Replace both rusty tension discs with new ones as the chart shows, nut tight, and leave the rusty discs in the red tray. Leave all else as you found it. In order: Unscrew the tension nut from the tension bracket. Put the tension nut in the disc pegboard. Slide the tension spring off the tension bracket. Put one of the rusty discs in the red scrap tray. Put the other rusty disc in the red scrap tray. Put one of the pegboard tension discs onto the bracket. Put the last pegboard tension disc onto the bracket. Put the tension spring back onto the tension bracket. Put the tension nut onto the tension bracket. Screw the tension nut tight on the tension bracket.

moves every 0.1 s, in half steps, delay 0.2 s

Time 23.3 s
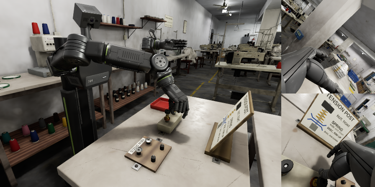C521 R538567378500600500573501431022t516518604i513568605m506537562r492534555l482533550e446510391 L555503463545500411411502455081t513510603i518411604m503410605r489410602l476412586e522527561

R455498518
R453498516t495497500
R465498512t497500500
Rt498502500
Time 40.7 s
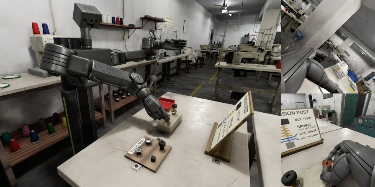C521 R530573383568573505511496401010t514523590i514554592m505536557r492535551l482534546e432516378 L555503463545500411411502455081t513510603i518411604m503410605r489410602l476412586e522527561

R499464511
R502466533500502503500
R506472556498502507500
R509482587499504511500
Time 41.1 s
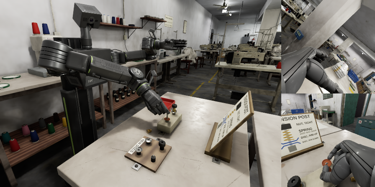C521 R530567383568573505511496401010t514523590i514554592m505536557r492535551l482534546e431514379 L555503463545500411411502455081t513510603i518411604m503410605r489410602l476412586e522527561

R513488610500506516500e569464562
R513496626500506518500e583442590
R514504630500508521500e586442606
R514512633498508523500e584452615
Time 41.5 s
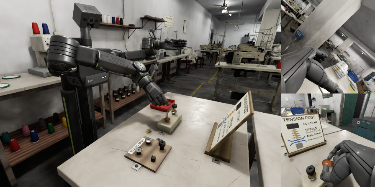C521 R532564395564577504509497401010t514523590i514554592m505536557r492535551l482534546e438510384 L555503463545500411411502455081t513510603i518411604m503410605r489410602l476412586e522527561

R514520630500508524500e580470621
R514530623500508521500e572488617
R511538614500506518500e565520597
R509546593500504516500e555544566
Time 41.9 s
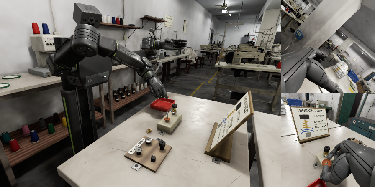C521 R535566417554584500505497400010t514523590i514554592m505536557r492535551l482534545e452501403 L555503464545500411411502455081t513510603i518411604m503410605r489410602l476412586e522527561

R505550567500504513500i501495498
R503544537
R499532517m500500499
R497518505
